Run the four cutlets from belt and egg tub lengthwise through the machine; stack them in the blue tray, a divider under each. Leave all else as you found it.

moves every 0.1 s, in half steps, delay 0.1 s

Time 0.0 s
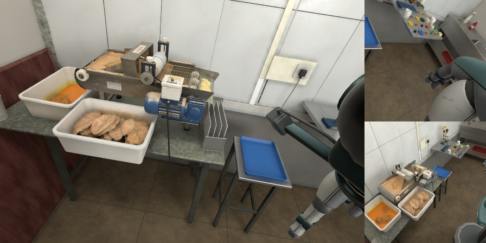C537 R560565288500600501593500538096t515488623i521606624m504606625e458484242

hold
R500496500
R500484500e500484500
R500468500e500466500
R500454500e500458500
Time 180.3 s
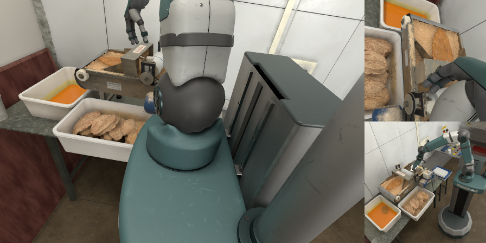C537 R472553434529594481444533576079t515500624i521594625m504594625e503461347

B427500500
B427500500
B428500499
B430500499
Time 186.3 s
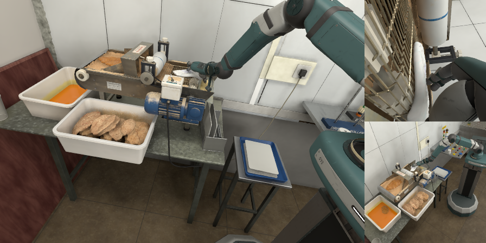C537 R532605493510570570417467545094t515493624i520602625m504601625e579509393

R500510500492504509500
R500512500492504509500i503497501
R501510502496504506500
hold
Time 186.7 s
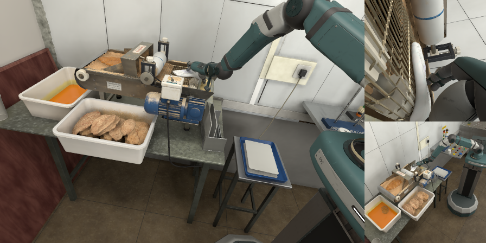C537 R531606493507573568421463549094t515493624i520602625m504601625e579510393

Ri502496501
hold
Rt500507500i501493500m500494500
R501510502t500513500i501488500m500488500
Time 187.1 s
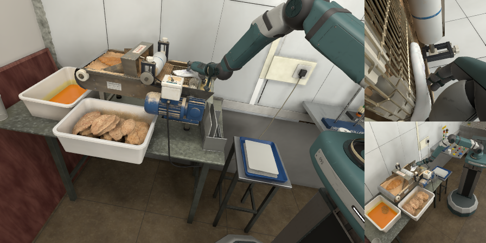C537 R531606493506573568422461549093t515493624i521601625m504601625e579510394

R497512505499500498500t500513500i500488500m500488500
R497510505t500512500i501500501m500488500
R499508503t500506500i501502501m500488500
R499506503t500506500m500495500
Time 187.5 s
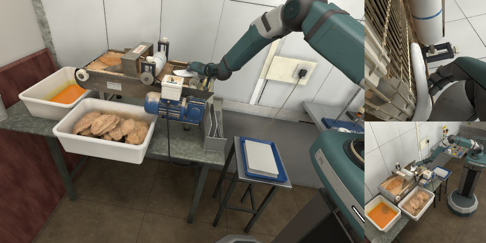C537 R530606493506573568422461548071t516507624i520597625m504587625e578511394

R496504506497500497500t499505500m500495500
R496502508491500492500m500495500
R496500508486500490500
R496498506484500491500t500503500
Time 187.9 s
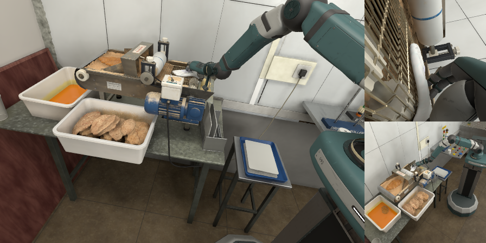C537 R530606494507574567421463549064t515512624i519598626m504582626e578511394

R496498506482500491500i502499500m500498499
R496500506484500491500t501509500i501494501m500497499
R496498506487500492500t501515498i501491501m501495498
R496500506489500493500t501515498i501490501m501494499
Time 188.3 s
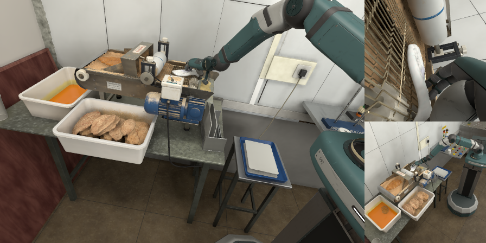C537 R529604494510580559419472552059t515514624i519595626m504580625e578509393

R496502508489500493500t500513497i502491500m500494499
R497504505492500494500t501510498i502491500m500494500
R499506504494500496500t501509499i501492500m500494500
Ri501493500m500495500
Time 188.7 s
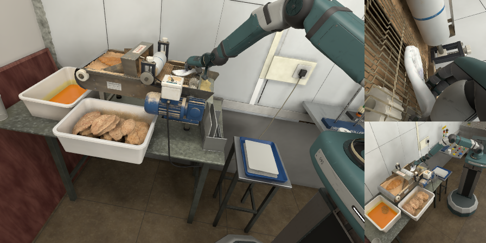C537 R528603495512583555418477553039t515526622i520587626m504573624e578509393

R501508502t500503500i501496500
Rt500499501m500498500
Rt500497501
R503508501497500497500m500498501
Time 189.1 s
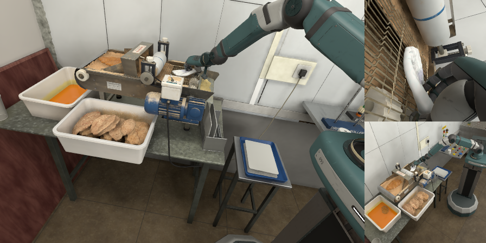C537 R527603495513583554418478553031t515531623i520585626m504568624e578510393

R501506502492500496500t501503500i501494500m500497500
R499504504490500495500t501509498i501490499m500495499
R497504505t501511497i501490499m500495498
R497506503t500509497i501490499m500495499
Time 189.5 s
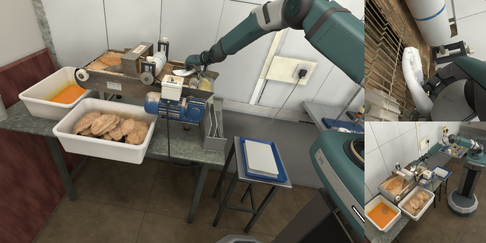C537 R527603496514585552418481554025t516534622i520581625m504565624e578510393

R499504503t500507498i501491499m500495499
R499502503
R497504503t500507498m500496499
R497504503i501493499m500496499
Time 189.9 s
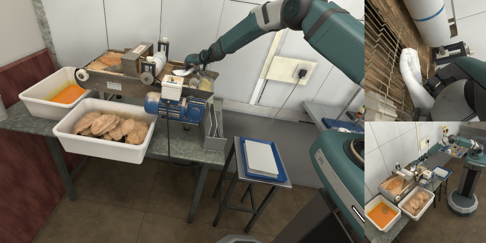C537 R526602497514585551418481554018t516537622i520577625m504562624e578510393

R497504503m500496499
R495504504t501507499
R495504504i500495500
Rt501507498i500495500m500496499
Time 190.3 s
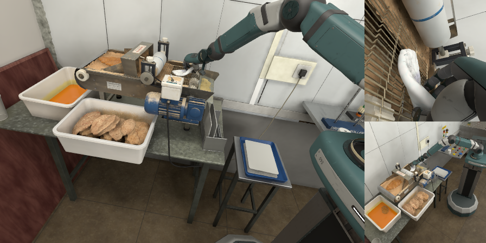C537 R525602497514585551418481553015t516538622i521574624m504561624e577511393

Rt501508498i500495500m500495500
Ri500495499
Rt501508498i500494499m501495499
Rt501509497i500494499m501495498
R498504501
R498492501497498499500m500495498
R496478501
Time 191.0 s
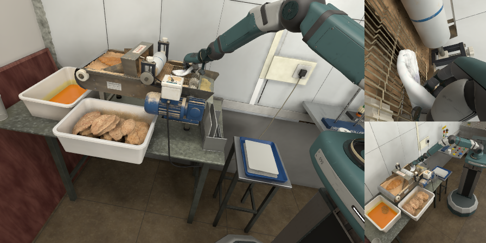C537 R524602498514585551418481553012t516539622i520571624m504559625e577512393

R492452501496500501500
R491432499495504504500t500508498
R492422496492508507500
R496430493489510510500m501494498
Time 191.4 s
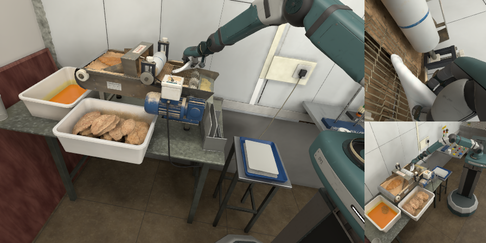C537 R523593498513586549418482554009t517540622i520569624m504560625e578507391

R498448494489510510500t500508498i500497500m501493498
R499470496492508507500
R499486498495504504500t500508497m500492497
Rt500509497i500496499m500491497
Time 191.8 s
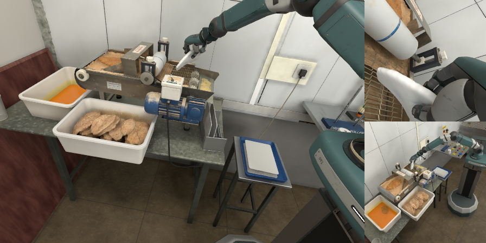C537 R522582496511590541423481561008t517541623i520567624m505560626e579501389

hold
hold
R511500494500502500500m500491496
R526504485501504502500
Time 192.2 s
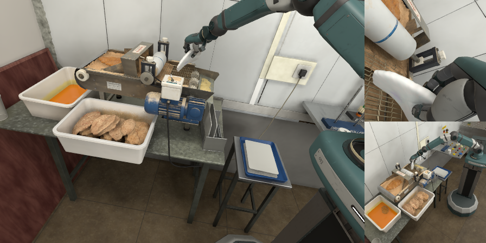C537 R522581496510591541424481562007t517541623i520567624m504559627e579501389

R550508473499508504500
R571512459497512505500
R595516449498516507500
R610520439499518509500
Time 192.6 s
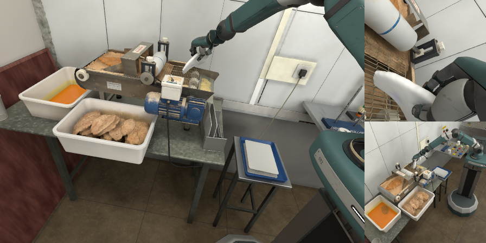C537 R532583491510591540428479566006t517541623i520567624m503559627e583494386

R618520437499520509500
R620522436497522510500
R622524436497524510500
R622526437499524509500
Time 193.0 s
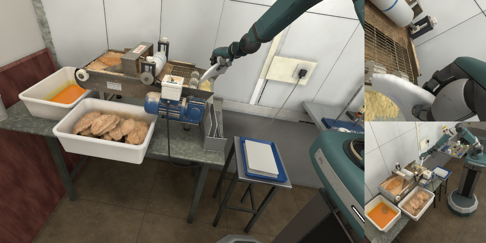C537 R556588477509592538440475576006t517541623i520566624m503559627e593482380

R621532440499526509500
R621542444499528511500
R618556450502530512500t500509497
R614568457504530511500
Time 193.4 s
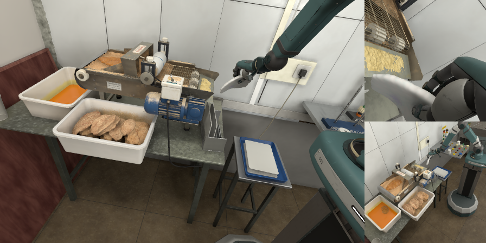C537 R582595463509593536458471586006t517541623i520566624m503559627e602478378

R608580463504530511500
R603590467506530511500
R600596472508530512500t500510496i500496499
R597598474508530512500
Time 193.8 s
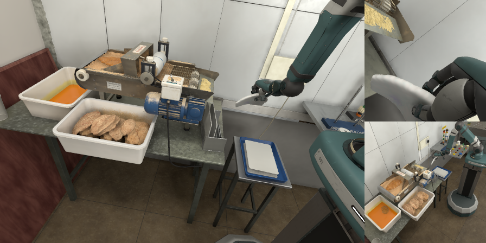C537 R604612455508593537481465592006t517542623i520566624m503559627e610487388

R597600474508528512500
R595598474510528509500
R587604475511526509500
R577612478511524507500
